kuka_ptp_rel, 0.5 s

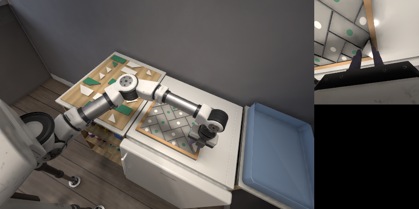R joints 5 106 89 75 75 95 84, 672 -414 897, -1 0 -100, 26 -96 0, 30. Torso joints 504. Base. Camera 302 -382 1537, 52 31 -80, 65 -75 13

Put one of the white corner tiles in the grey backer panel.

PTP_REL {A1 0.06, A2 -1.00, A3 0.77, A4 0.46, A5 0.76, A6 -1.08, A7 -0.25}
GRIP(19.5)
